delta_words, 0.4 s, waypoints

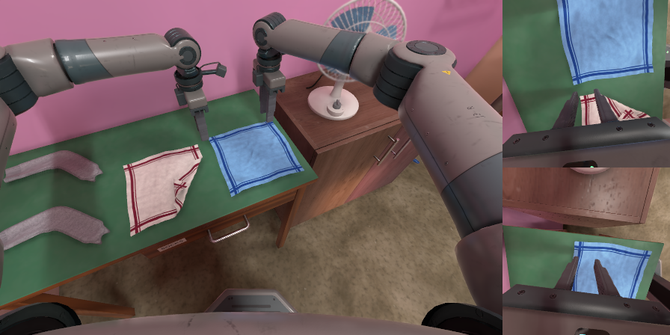R 53 527 596, 2 100 -4, 37 -5 -93, 39. L -155 527 511, 1 100 -4, 37 -4 -93, 39. Base. Head 0 54. Camera 709, 0 82 58, 100 0 0

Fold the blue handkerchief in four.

R up 1 near 1 tipaway 0 L up 1 near 1 tipaway 0 B541483502
